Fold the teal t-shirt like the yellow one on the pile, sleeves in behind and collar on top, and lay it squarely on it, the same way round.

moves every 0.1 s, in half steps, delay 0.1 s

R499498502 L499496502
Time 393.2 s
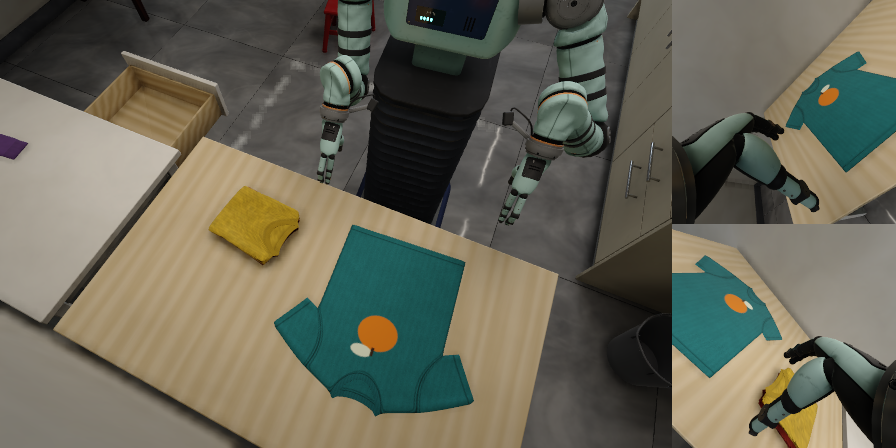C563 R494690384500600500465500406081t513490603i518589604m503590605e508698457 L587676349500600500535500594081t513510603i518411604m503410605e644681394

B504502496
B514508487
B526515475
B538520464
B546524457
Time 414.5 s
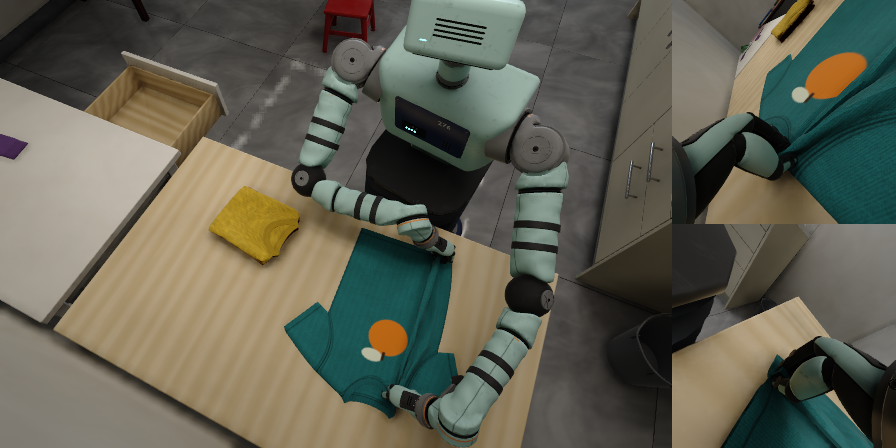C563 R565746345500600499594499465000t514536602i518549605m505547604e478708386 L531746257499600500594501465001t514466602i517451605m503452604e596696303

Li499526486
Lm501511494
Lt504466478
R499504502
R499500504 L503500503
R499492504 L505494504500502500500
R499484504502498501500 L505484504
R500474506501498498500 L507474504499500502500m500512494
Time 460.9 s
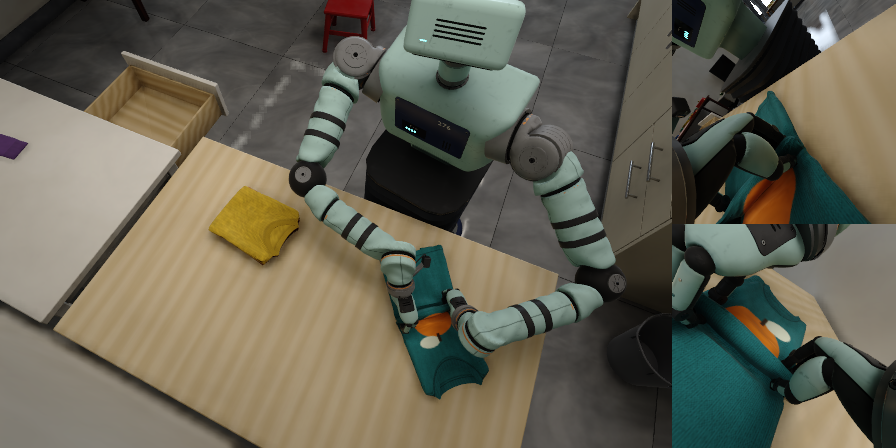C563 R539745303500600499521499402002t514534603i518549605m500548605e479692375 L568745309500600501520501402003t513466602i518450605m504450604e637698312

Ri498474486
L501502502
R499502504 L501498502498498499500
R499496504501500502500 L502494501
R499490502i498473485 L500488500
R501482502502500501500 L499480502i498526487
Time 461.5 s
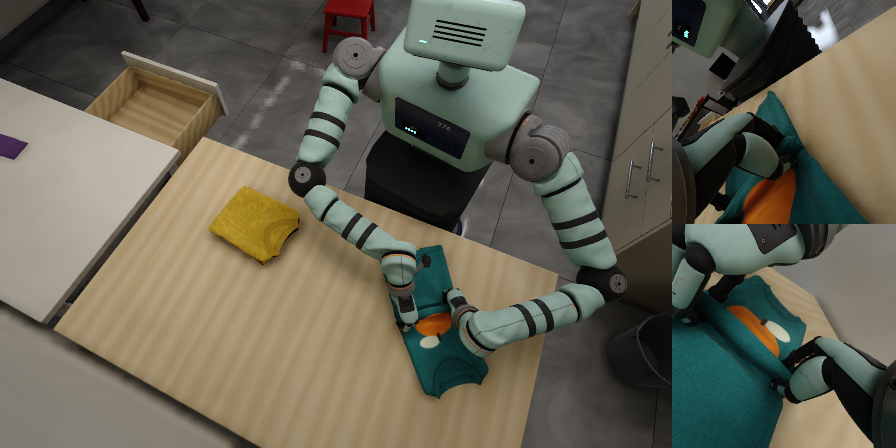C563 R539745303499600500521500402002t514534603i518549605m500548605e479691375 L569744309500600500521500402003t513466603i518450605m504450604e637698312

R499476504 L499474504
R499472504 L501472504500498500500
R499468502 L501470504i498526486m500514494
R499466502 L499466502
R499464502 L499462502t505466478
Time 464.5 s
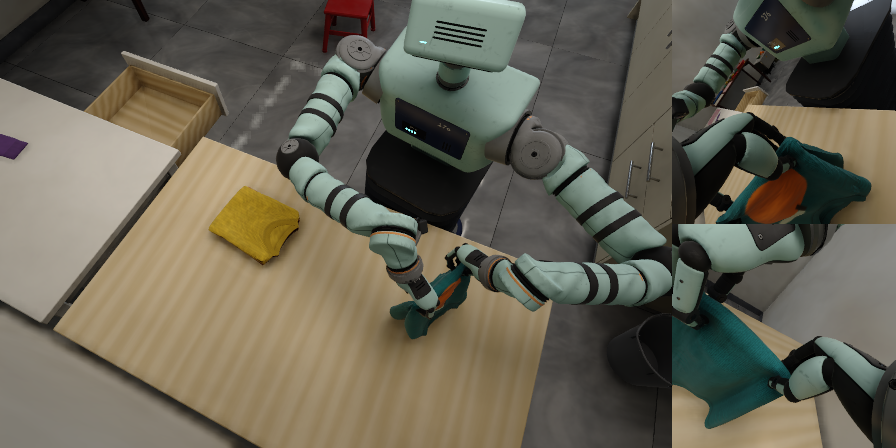C563 R537692298500600500560500420002t517534603i518549605m508548605e476665370 L562691317500600499560499420003t511467603i517451605m500451605e642665307

R501482496500478500500 L486482512500478500500
R501482496500480500500 L486482512500480500500
R502484499500482500500 L488482513500482500500
R502484499500482500500 L488482511499482502500
R502484499498482499500 L488484511501482502500
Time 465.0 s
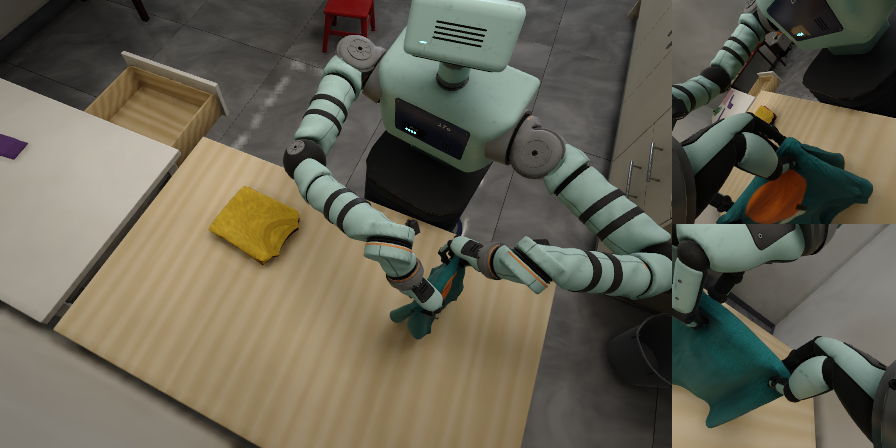C563 R538688296500600501574501433002t518534603i518549605m508547605e480664369 L558687320500600499574499433003t511467603i517451605m500451605e643662307

R502484501500484500500 L491486510502484501500
R502486501500486500500 L491486510500486500500
R502488501500488500500 L491488508500486500500
R502490501500490500500 L491490508500488500500
R501490502500492500500 L492490506500490500500t508464477i499526486
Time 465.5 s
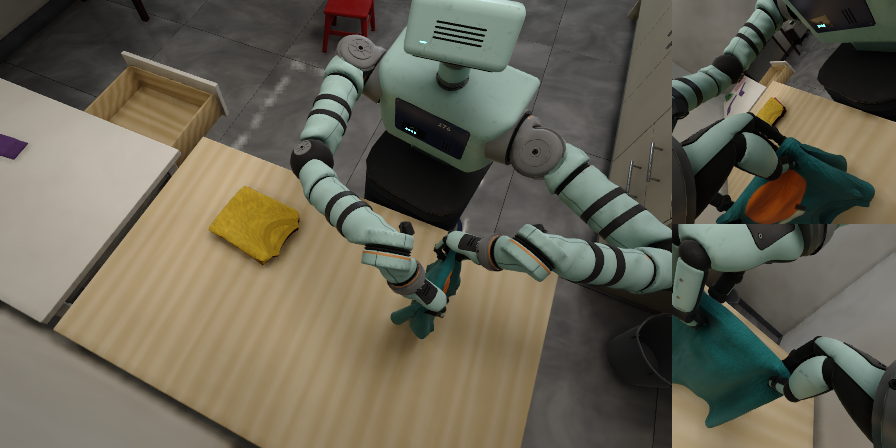C563 R539684295500600501583501444002t518534603i518549605m508547605e485662367 L555684321500600500583500445003t510467603i517451605m500451605e643660307

R501490502500492500500 L494492507500492500500
R501492502498494499500 L496492505500494500500
R501494502498496499500 L497494503499494502500
R499494502500496500500 L497494503
L499496504500498500500
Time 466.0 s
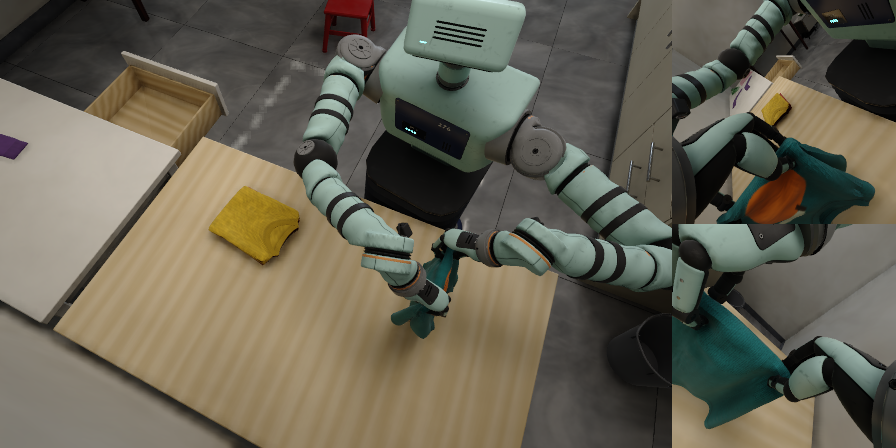C563 R539683295500600500586500449002t518534603i518549605m508547605e486661366 L554683322499600500586500450003t510467603i517451605m500451605e643659307

hold
hold
hold
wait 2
R500496506
hold
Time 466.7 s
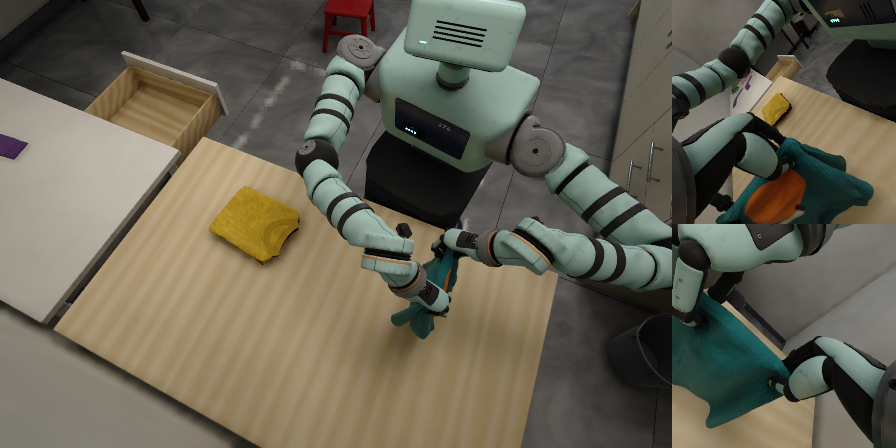C563 R539683295500600501586501449002t518534603i518549605m508547605e486661367 L554683322500600500586500450003t510467603i517451605m500451605e643659307

L499496504498500499500
hold
hold
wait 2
B501496500
B502487500
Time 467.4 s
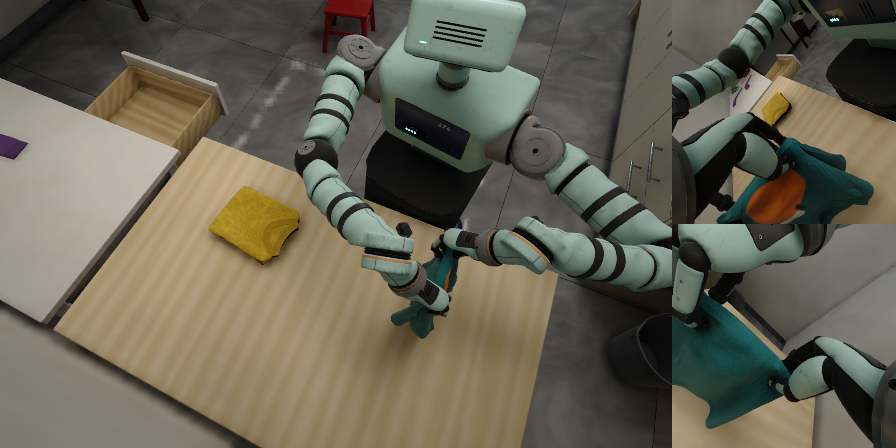C563 R539683295500600501586501449002t518534603i518549605m508547605e486661367 L554683322500600500586500450003t510467603i517451605m500451605e642659307

B503477500
B504467500
B505457500
B506449500
B507443500
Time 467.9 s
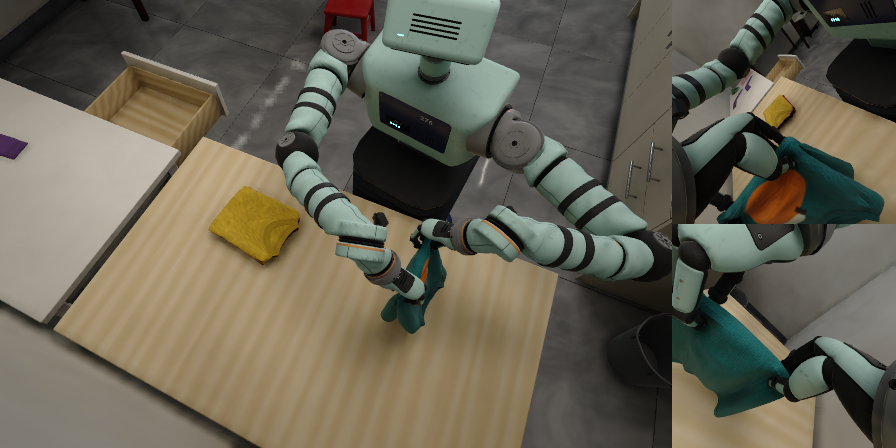C563 R526683302500600501586501449002t518534603i518549605m508547605e473661374 L542683329500600500586500450003t510467603i517451605m500451605e629659314

B508439499
B508436499
B508434500
B508435500
B508438500
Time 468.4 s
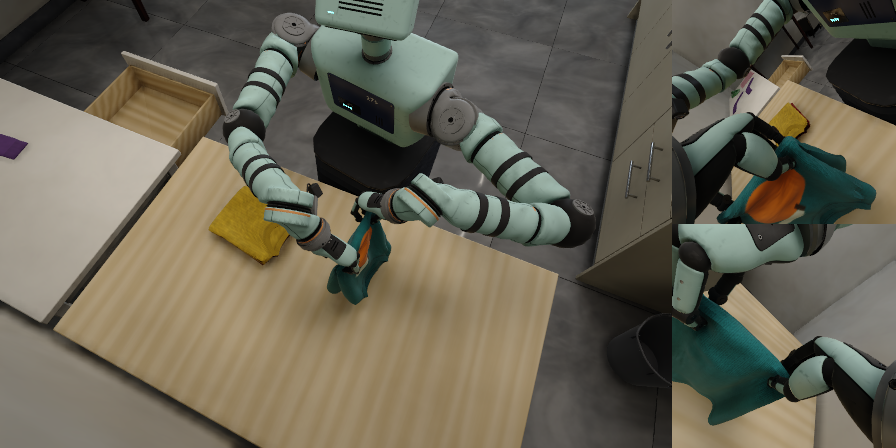C563 R493683320500600501586500449002t518534603i518549605m508547605e437661393 L508683347500600500586500450003t510467603i517451605m500451605e593659333

B507441500
B506447500
B506454499
B505463499
B503473500
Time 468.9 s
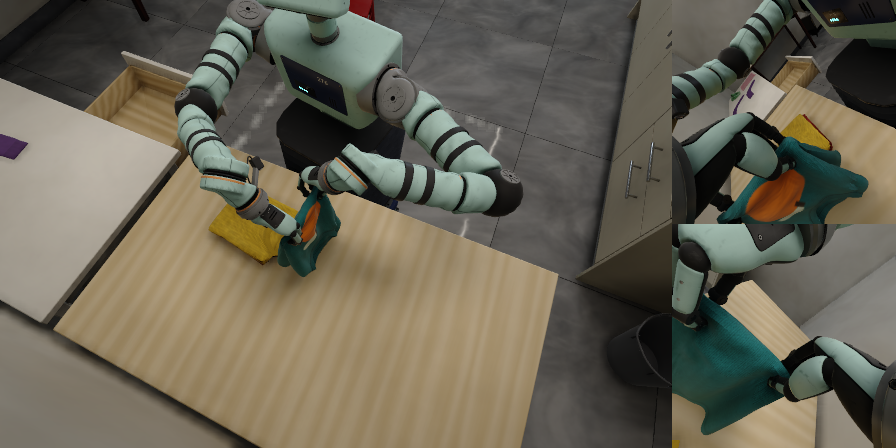C563 R466683334500600500586500449002t518534603i518549605m508547605e413661406 L481683361500600499586500449003t510467603i517451605m500451605e569659346

B502483500
B501493500
hold
hold
hold
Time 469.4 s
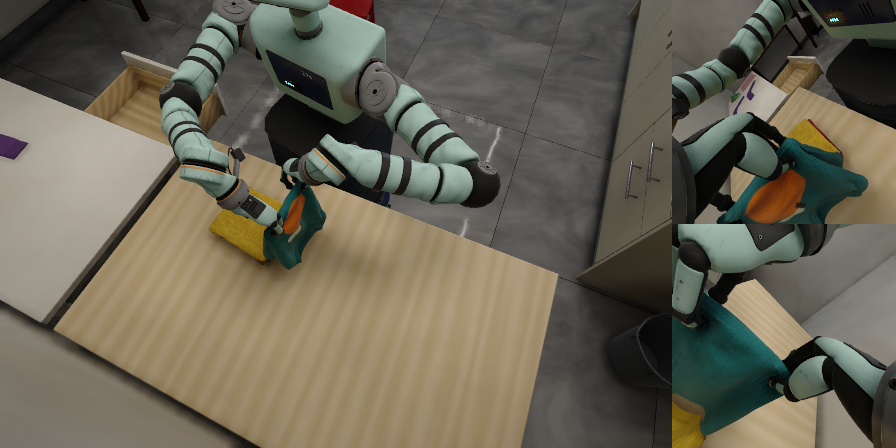C563 R461683337500600501586501449002t518534603i518549605m508547605e409661408 L477683363500600500586500449003t510467603i517451605m500451605e565659349

hold
hold
hold
hold
hold
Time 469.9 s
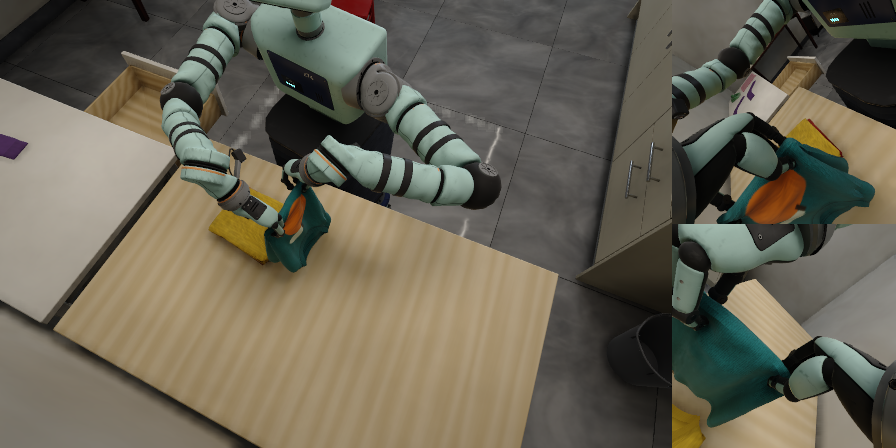C563 R461683337500600501586500449002t518534603i518549605m508547605e409661408 L476683364500600500586500449003t510467603i517451605m500451605e565659349

hold
hold
hold
hold
hold
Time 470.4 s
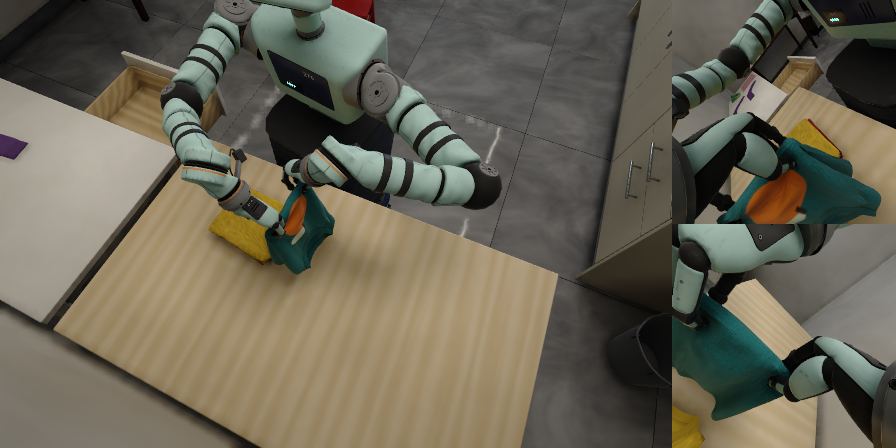C563 R461683337500600501586501449002t518534603i518549605m508547605e409661408 L477683363500600500586500449003t510467603i517451605m500451605e565659348

hold
hold
hold
hold
hold
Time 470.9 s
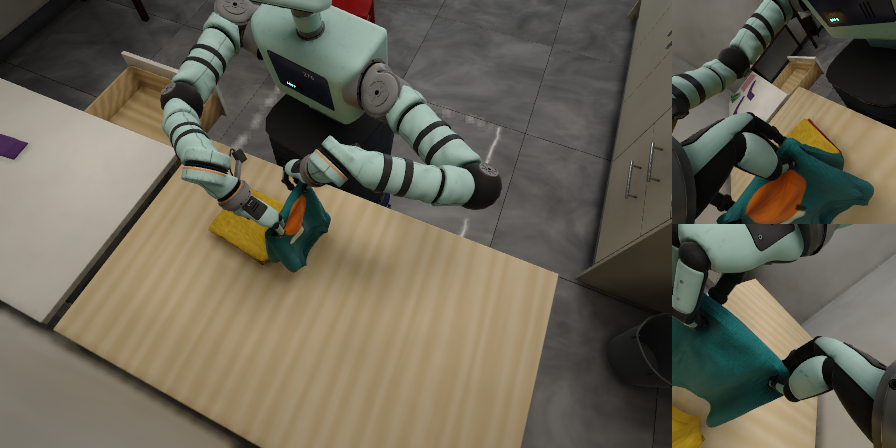C563 R461683337500600501586501449002t518534603i518549605m508547605e409661408 L477683363500600500586500449003t510467603i517451605m500451605e565659349

hold
hold
hold
hold
hold
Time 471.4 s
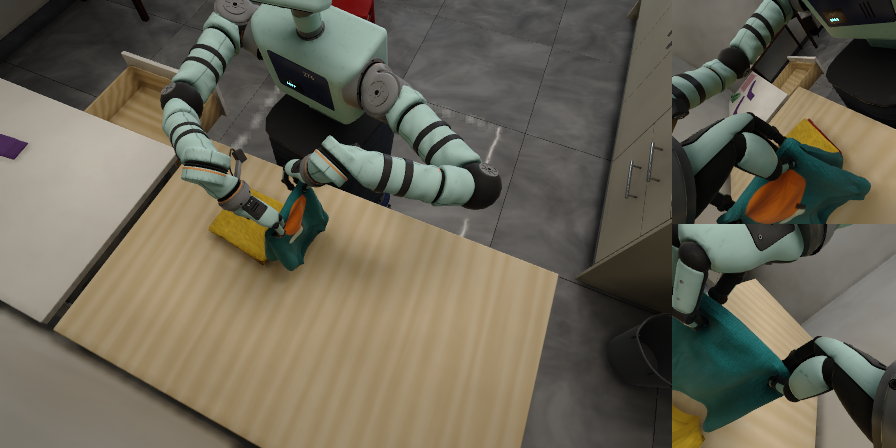C563 R461683337500600501586501449002t518534603i518549605m508547605e409661408 L477683363500600500586500449003t510467603i517451605m500451605e565659349

hold
hold
hold
hold
hold
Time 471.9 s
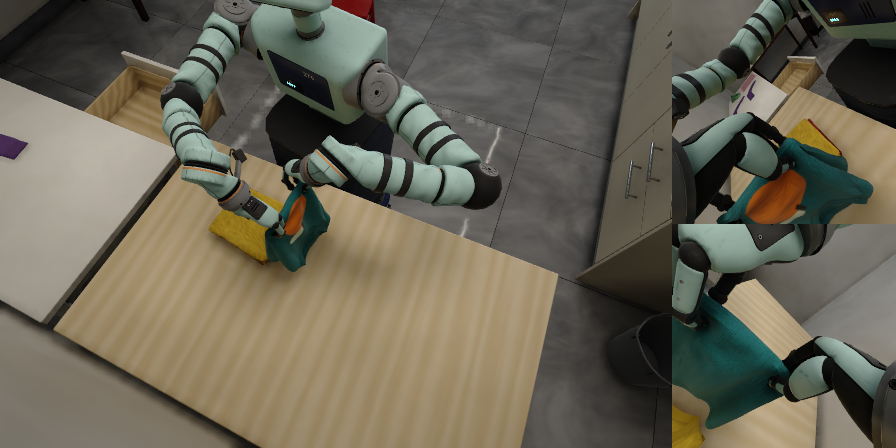C563 R461683337500600501586501449002t518534603i518549605m508547605e409661408 L477683363500600500586500449003t510467603i517451605m500451605e565659349

hold
hold
hold
hold
hold
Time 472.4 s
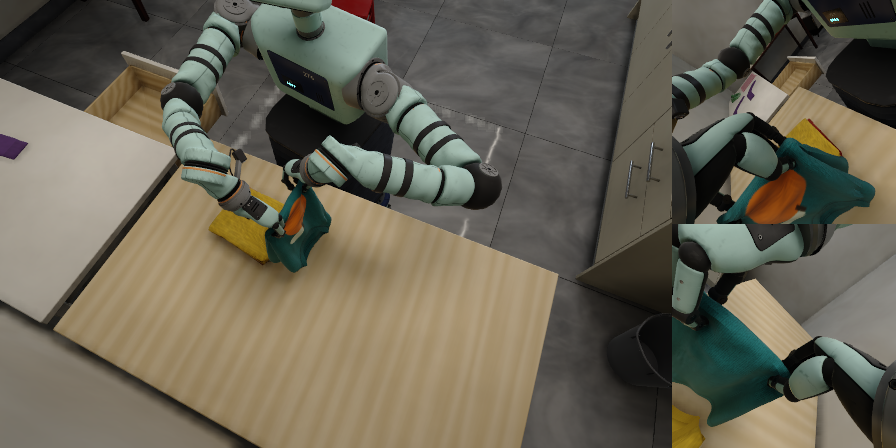C563 R461683337500600501586501449002t518534603i518549605m508547605e409661408 L477683363500600500586500449003t510467603i517451605m500451605e565659349

hold
hold
hold
hold
hold
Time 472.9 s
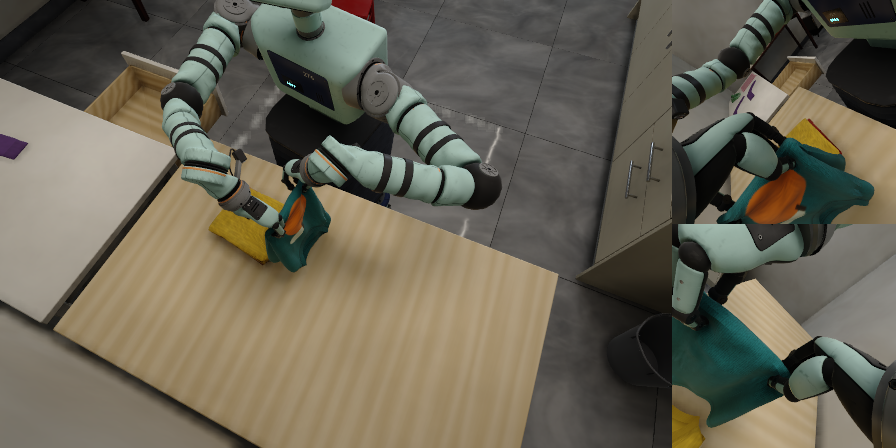C563 R461683337500600501586501449002t518534603i518549605m508547605e409661408 L477683363500600500586500449003t510467603i517451605m500451605e565659349

hold
hold
hold
hold
hold
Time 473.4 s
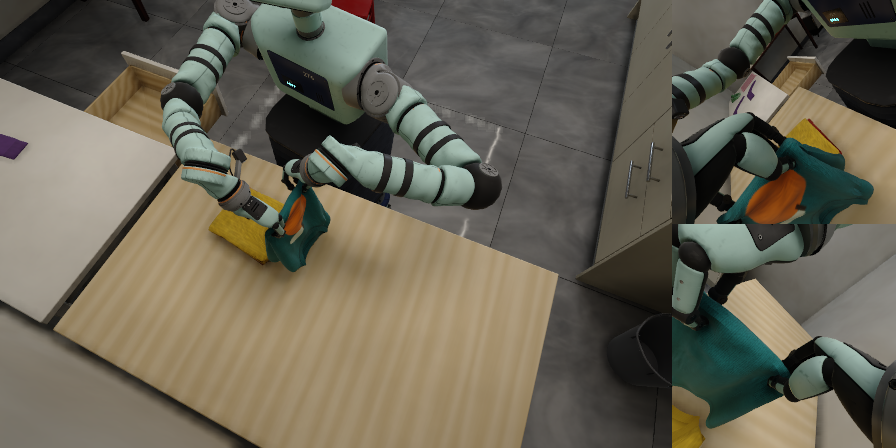C563 R461683337500600501586501449002t518534603i518549605m508547605e409661408 L477683363500600500586500449003t510467603i517451605m500451605e565659349

R498498506499498498500 L499498504499498498500
R496500507495496494500 L496500505497498495500
R494500507494498492500 L494502507496498493500
R491502508494500492500 L491504508496500493500
R489504509495500490500 L491506508495500490500
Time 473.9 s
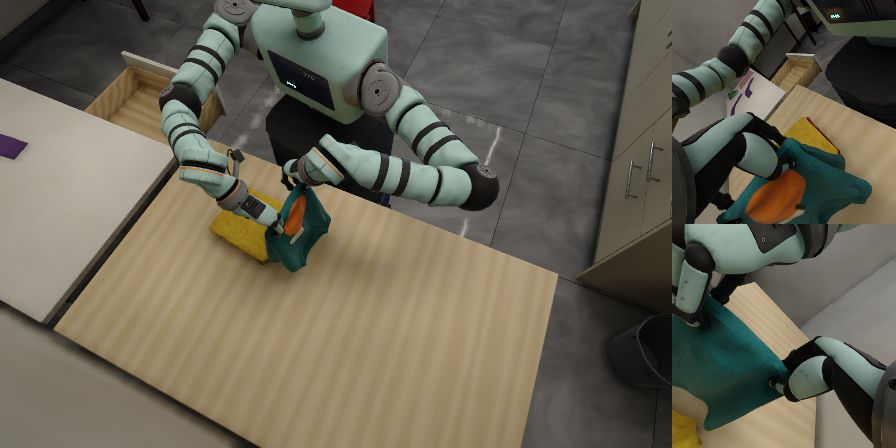C563 R461684337504600498587495450002t518534603i518550605m508547605e405665409 L476684364504600498587495451003t510467603i517451605m500451605e562659347

R488506511493500488500 L489506509493500489500
R486508511492502485500 L486506511491500487500
R484510512492502485500 L486508512490502484500
R483510514490500484500 L486508511488502484500
R486508512491500483500 L486508511490500484500i499526486
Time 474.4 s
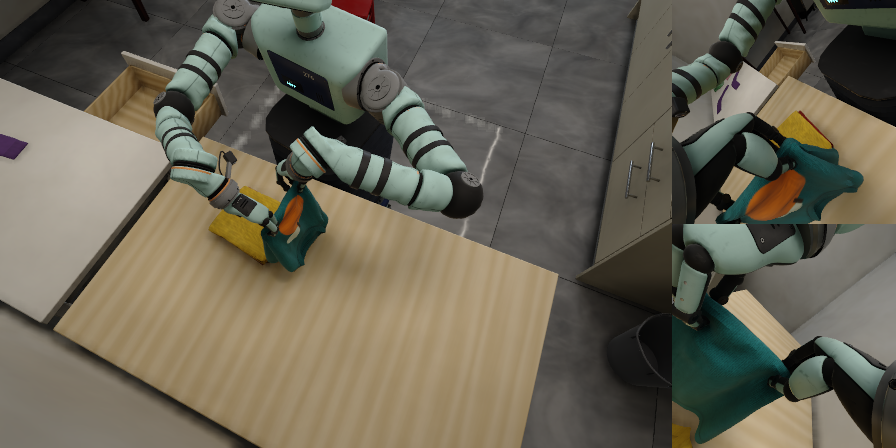C563 R457687339516598490585481450001t518535603i518550606m508547605e397675414 L473687365516598490585481450003t510467603i517452605m500451605e552658342

R484510512491500483500 L486510512490500484500
R484510512490502484500 L486510512490502484500
R486508511492502485500 L486508511492500485500m504514493
R489506509493500488500 L489506509491500487500
R491506510493500489500 L491504508493500489500
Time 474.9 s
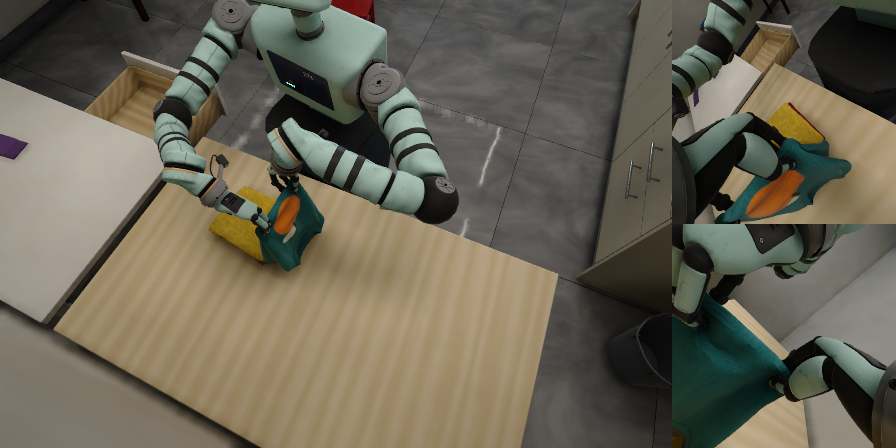C563 R454690341531594482580465452001t518535603i518550606m508548605e392685419 L470690367530594482580465452003t510468603i517452605m502451605e540656339

R491506508494500492500 L494504507494500492500
R494502507496500493500 L494502507495500494500t508462476
R496500505 L496500505497502495500
R498500506499500498500 L498500506
L499498504
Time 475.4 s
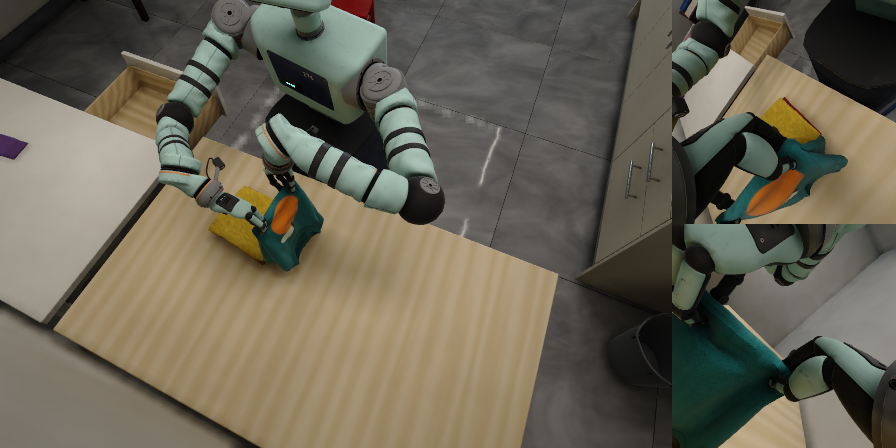C563 R452691342536591478578458453001t518535603i518550606m508548605e391690422 L468691368536591478577458453003t510468604i517453605m503451605e535655339

hold
hold
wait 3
R499498504 L498498506
R496500507498502499500 L496500507
R491502508 L491504508499500498500
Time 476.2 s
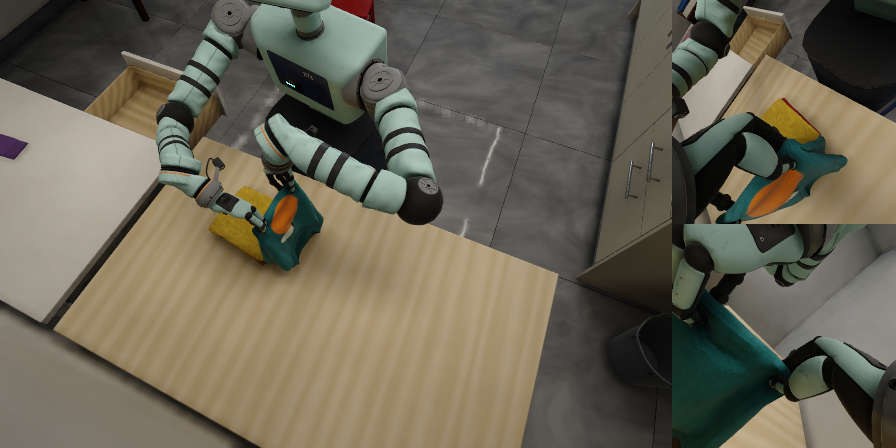C563 R452692342537590478577457453001t518535603i518550606m508548605e391690422 L468692368536591478577458453003t510468604i517453605m503451605e535655338

R489504509499500498500 L489506509
R486508511 L486506511497500497500
R486508512497500497500 L486506512497498497500
R483506514497500497500 L483508516497498497500
R481508515497498495500 L480508517497500497500
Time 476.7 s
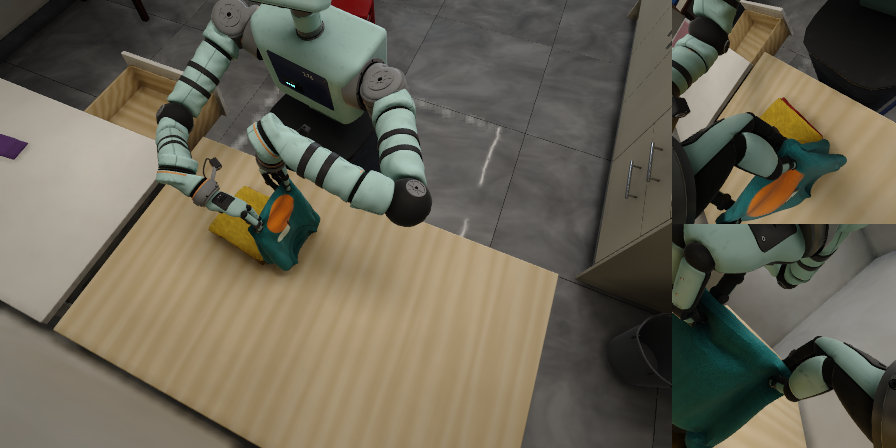C563 R448694344538589476576455454001t518535603i518550606m508548605e388694426 L464695371539589476576454455003t510468604i517453605m503451605e528655338

R478508516 L476508516499500498500
R476508518499500498500 L476508518499500496500
R473506519497500495500 L475508520497500497500m501515493
R473508519 L473508519497500497500
R476510518499500498500 L474508517497500497500
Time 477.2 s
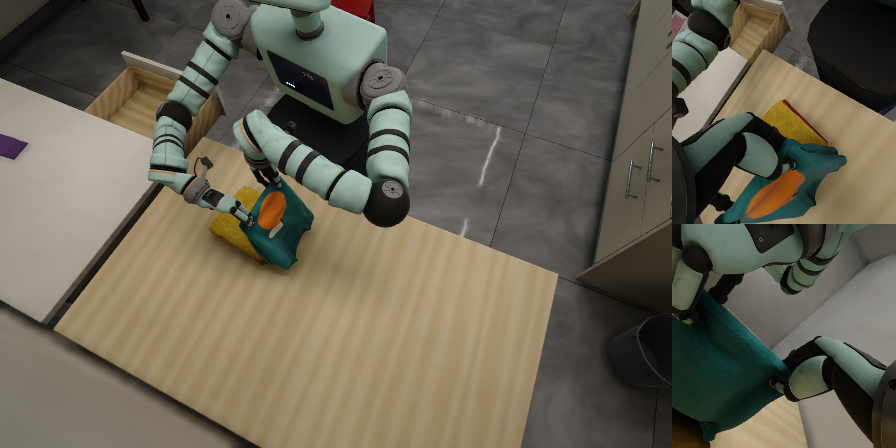C563 R442697349542587475575451455001t518535603i518550606m508548605e385699432 L458698375542587475575451455003t510468604i517453605m503452605e518656338

R476510516497500495500 L476510516497500497500
R478512516 L478514516499500498500i498526486
R478514516499500498500 L480516517499500498500
R480518517497500497500 L481516515497500497500
R481518515497500495500 L481516515497500497500t508461475e467518507
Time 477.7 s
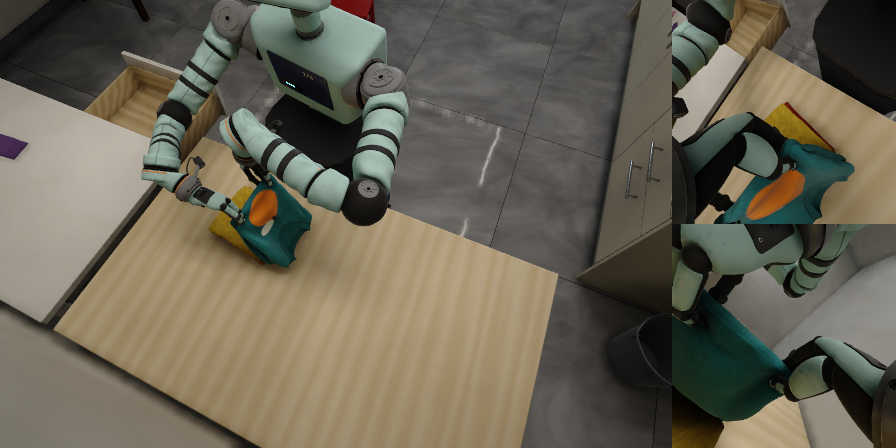C563 R436702353545585473573448456001t518535603i518550606m508548605e382704438 L451702379545585473573447457003t510469604i518454605m503452605e508657340

R481518515 L478518516497500497500i498525485
R481520515499498498500 L481520515497500497500
R481520513497498495500 L481520513497500497500
R481520513497500495500 L481520513499498496500
R483520514497500497500 L483520516499498496500
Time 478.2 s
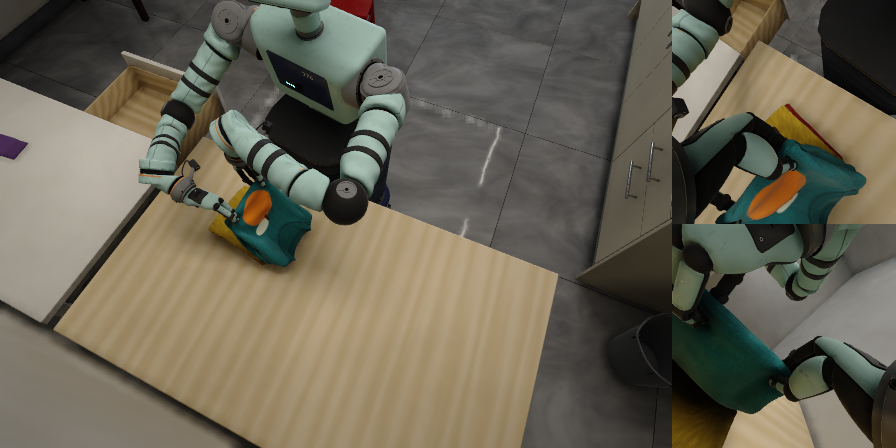C563 R430708356548583471571444458001t518535603i518550606m508548605e382709444 L446708382549583472571444458003t510469604i517454605m503452605e500661342

R483520514497500497500 L483520516497500497500
R483520514497500495500 L481520513497500497500
R483520514497498495500 L484520512497500497500
R482522511497498495500 L484520512497500497500
R484522512497500495500 L484522512495500494500
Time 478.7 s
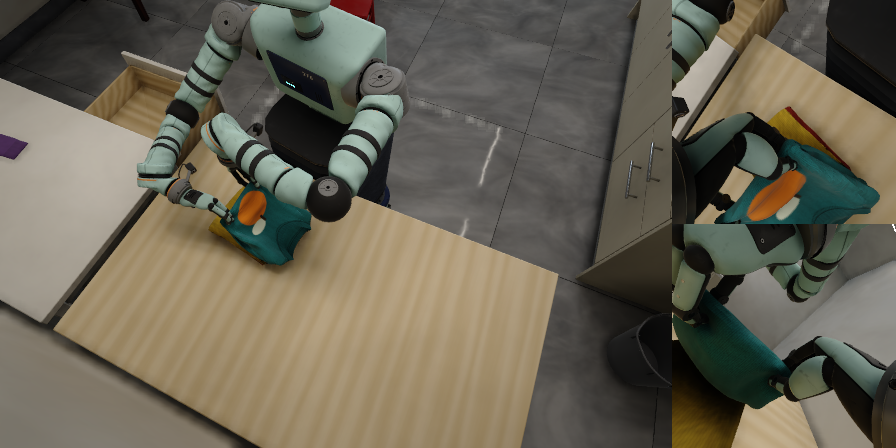C563 R425714359552580470569440460001t518535603i518550606m508548605e382714449 L441714386552580470569440460003t510469604i517454605m503452605e492664345

R484522512497500495500 L484522512495500494500
R484522512497500495500 L483522514497498495500
R486520512497500495500 L483522514497498497500
R486520512497500495500 L484522512497500497500
R484522512497500497500 L484522512497500495500
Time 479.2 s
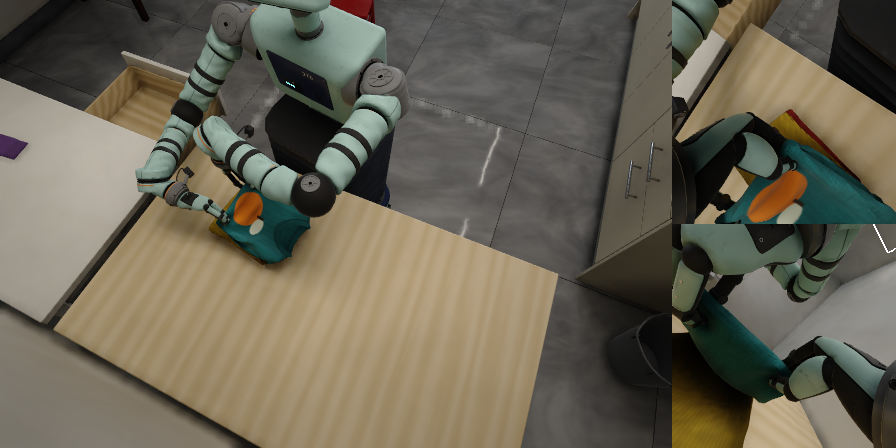C563 R420721362556576467566435462001t518535603i518550606m508548605e384718454 L436721389556576467566435462003t510469604i517454605m503452605e484667350

R484522512497500497500 L484520512e478524518
R484520512497500495500 L484520512497500497500
R484520512497500495500 L486520512497500497500
R486520512497500497500 L486520511497502497500
R488518511499500498500 L486518511499502498500
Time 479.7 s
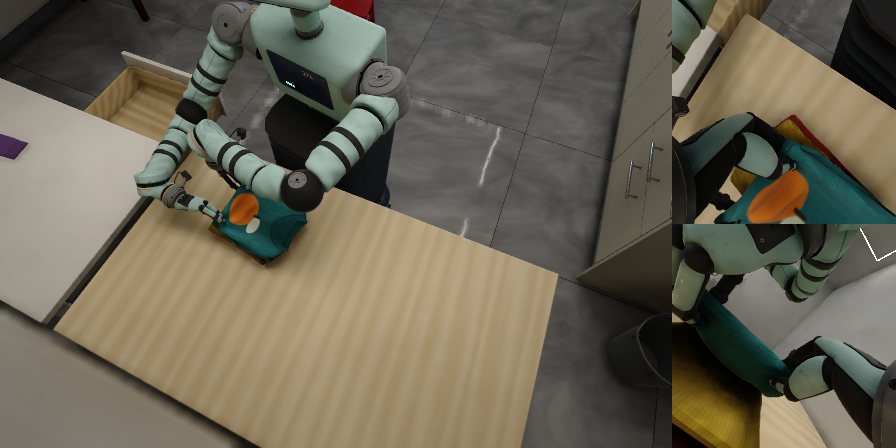C563 R415728365559573465563431463001t518535603i518550606m508548605e385721457 L431728392559573465563431464003t510469604i517454605m503452605e478671355

R489516509499500498500 L489516509499500498500
R489512507499500498500 L491512508
R492510506 L494510507498500499500
R494508507498500499500 L494508507498500499500
R496506505 L494506505
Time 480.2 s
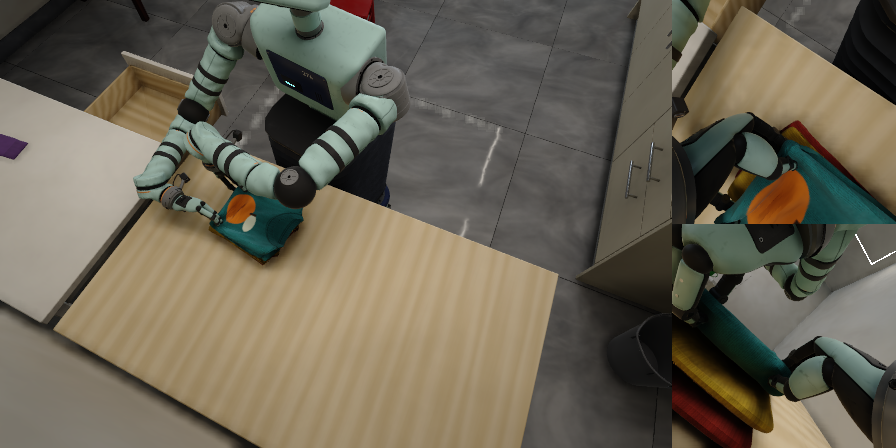C563 R412732367561571464562430464001t518535603i518550606m508548605e386722459 L428732393561571465562430465003t510469604i517454605m503452605e474674359

R499502504 L497502503
R501500502 L501500502500500500500
hold
hold
R502496501 L502496501
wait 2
R504496499 L502498499
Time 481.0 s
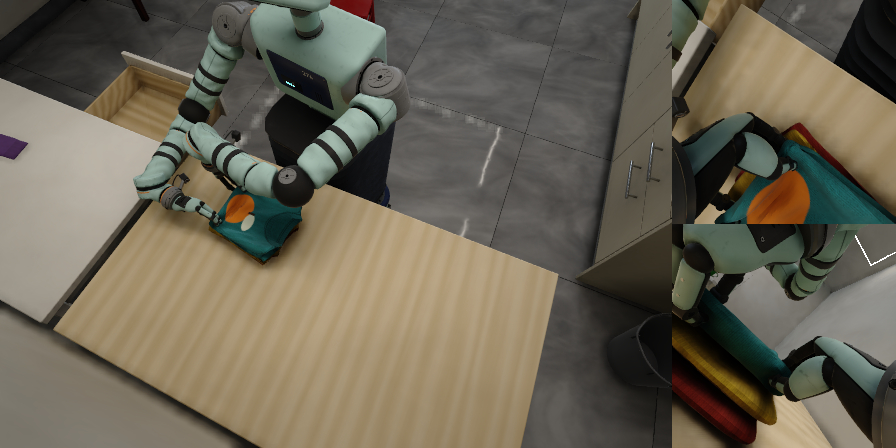C563 R412733367561571464562430464001t518535603i518550606m508548605e386722459 L427733394561571465562430465003t510469604i517454605m503452605e474674359

hold
R504496499 L504496499
hold
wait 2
L502498501
R502498501501500498500t500533479i498473485m497488493 Lt508461477i498524486
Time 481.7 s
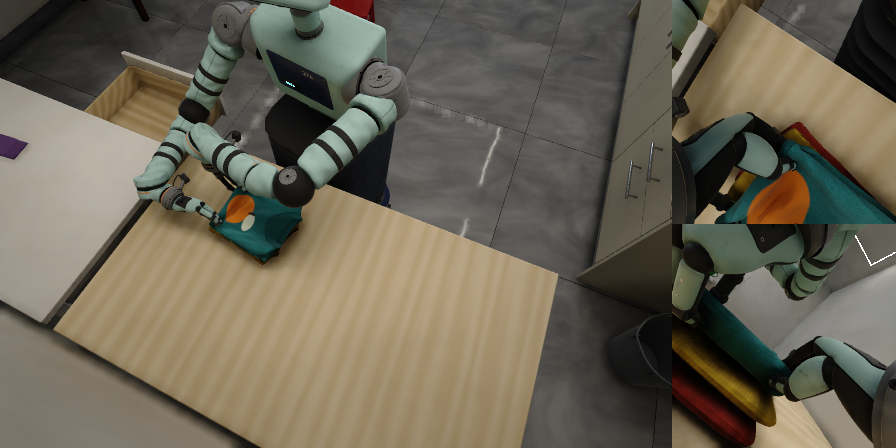C563 R412732367561571464562430464001t518535603i518550606m508548605e386722459 L427733393561571465562430465003t510469604i517454605m503452605e474674359

Rt498522488i498481491m497492495 L502498501499500498500t506472486i499516492m501509495
R502498501t496503498i499493497m497498498 Lt503491497i500503498m501502499
R501498502498498499500t494489501i498504499m497506500 L501498502500500500500t502506500i500492500m501493500
R501498502t493492502i495503500m498504501 Lt502503500i499496500m500498500
R499498502500500500500t495487501i497508500m498510501 L501498502t502508500i499492500m500493500
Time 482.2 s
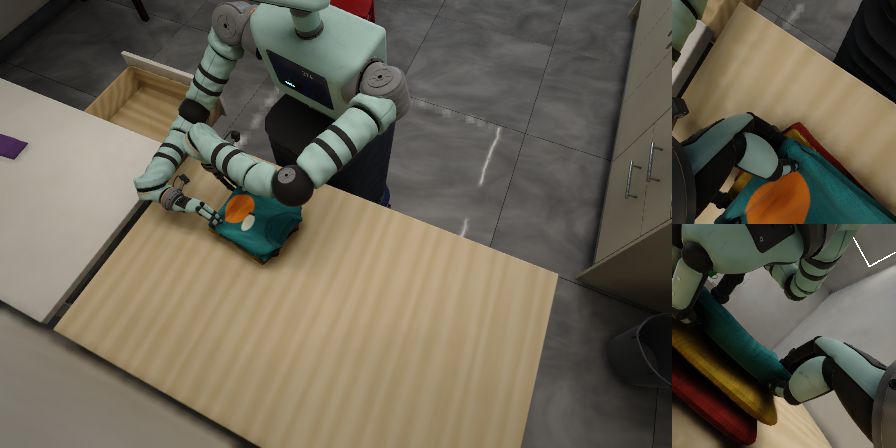C563 R412733367562570464561429465012t514528604i518552605m504552605e386722458 L427733394562570465561429465012t512473604i518448605m504448605e474674359

R499498504t498493500i499504500m499504500 L499498502i500496500m500495500
Rt500493500i500507500m500507500 L499498504t501509500i500492500m500489500
R499498504t501498500i501502500m500502500 L499498504t500503500i500497500m500492500
R496498505t501493501i501505500m500505500 L497498503t500505500i500495500m500489500
R494498505i500503500m500503500 L496498505m500490501
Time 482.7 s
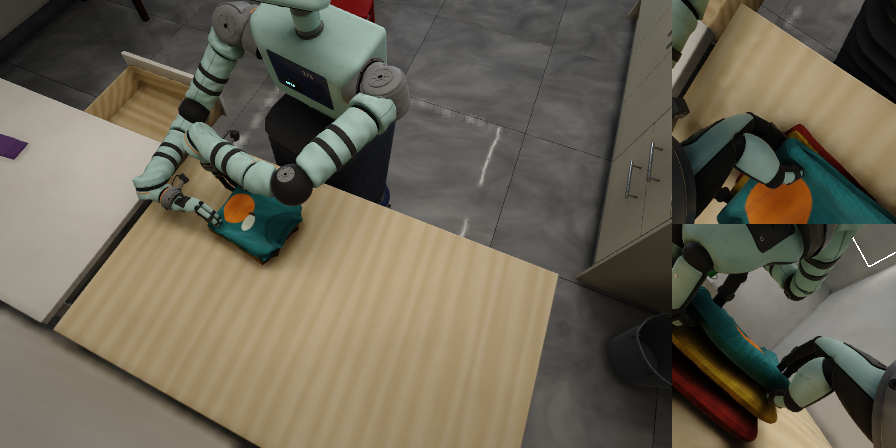C563 R411733368562570464561429465026t513521604i518559605m503560605e386722459 L426733394562570465561429465027t513481604i518441605m504441604e473674360

R494498505t500491500i500504500m500504500 L494498507t500504500i500496500m500489501
R492498506501500502500t500491500 L492498506501500502500m500490501
R489498507t500491500i500502500 L492498506m500493501
R489498507501500502500t500491501 L491498508m500499501
R489498509501500502500 L489496507501500502500m500505500
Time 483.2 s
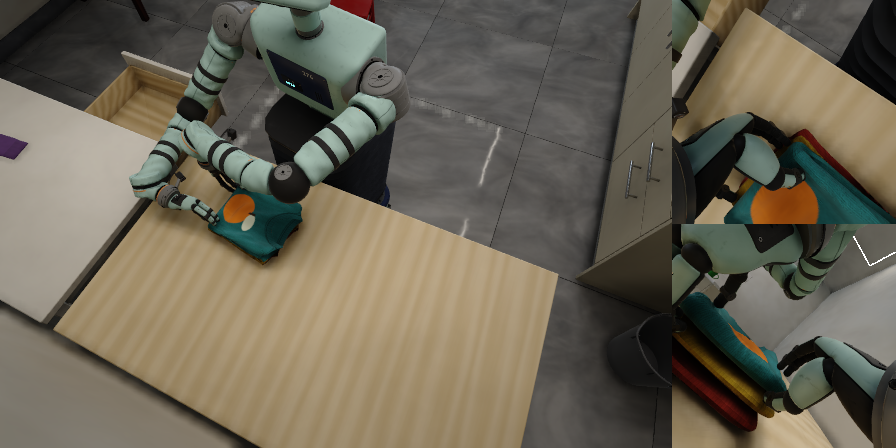C563 R408733369561571465562430464039t513512604i518563605m503564605e384722460 L424733396561571465562430464039t513484604i518437605m504430605e471675362

R491494510501500502500t500501500 L489494507503500505500m500506500
R489492509503500505500t500504500 L489494509503500505500m500505500
R489492509504500507500t500503500i500502500m500502500 L489494509503500505500t500502500i500497500m500501500
R489490509504500507500 L487492509504500507500
R489490509504500507500t500498500i500504500m500504500 L487490509505500510500t500504500i500496500m500497500
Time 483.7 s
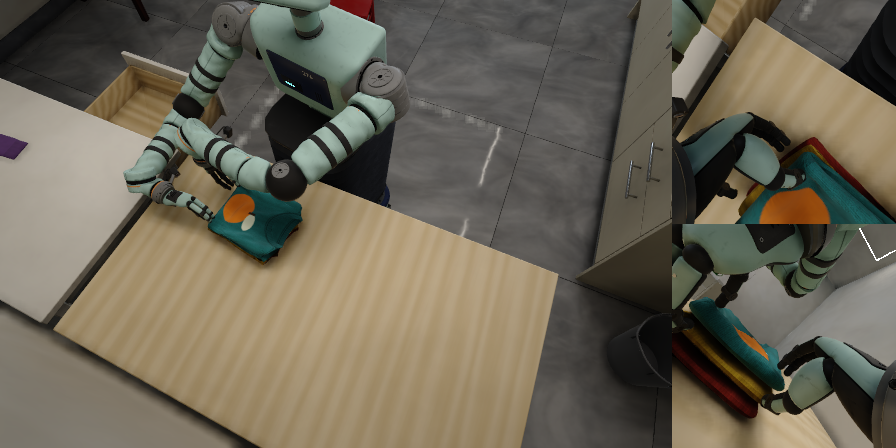C563 R404732372557575467565434462039t513513605i518565605m503565605e381720462 L419732398557575467565434462038t513486604i518435605m504435605e470675364

R489490509506500508500 L489490509505500510500
R489488507505500510500t500497500i500503500m500503500 L491488508505500510500t500504500i500497500m500496500
R492484506505500510500t500497500i500502500m500502500 L494484507505500510500t500503500
R493482504507500512500t500496500i500503500m500503500 L496482507507500512500t500503500i500497500m500497500e511514491
R493478502509500513500i500503500m500503500 L497480510508500515500t500503500i500497500m500497500
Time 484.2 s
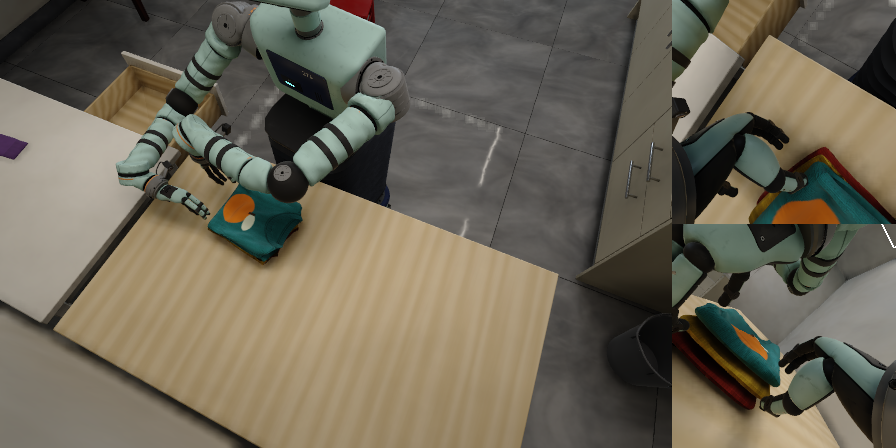C563 R401730374551581471570441459046t513510605i518569605m503569605e378717463 L416730400551581471570441459046t513490604i518431605m504431605e470676363

R493476502509500513500t500497500i500503500m500503500 L498476508509500517500t500503500i500497500
R491472502508500515500t500497500i500503500m500503500 L498472508509500517500t500504500i500497500m500497500
R494470500508500515500t500497500i500503500m500503500 L500470508510500516500
R494468498508500515500t500496500i500504500m500504500 L500470508510500516500t500504500i500496500m500496500
R494468498508500515500 L502470509509500517500i500497500
